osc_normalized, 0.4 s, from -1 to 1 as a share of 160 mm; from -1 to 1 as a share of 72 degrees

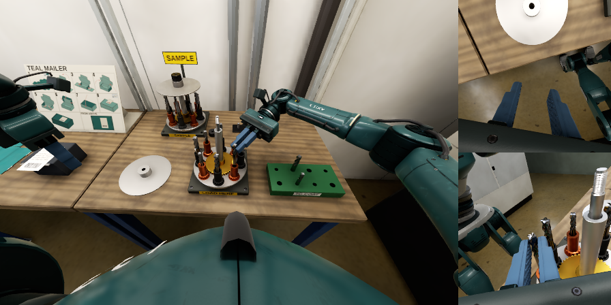R 430 -7 178, -67 66 -34, 71 71 0, 11. L 320 371 230, 0 0 -100, -50 -87 0, 36. Base. Camera 110 3 486, 69 3 -72, 4 -100 0

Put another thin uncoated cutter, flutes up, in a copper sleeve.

[0.000, -0.007, -0.051, 0.000, 0.000, 0.000, 1.00, 0.000, 0.000, 0.000, 0.000, 0.000, 0.000, 0.35, 0.000, 0.000, 0.000]
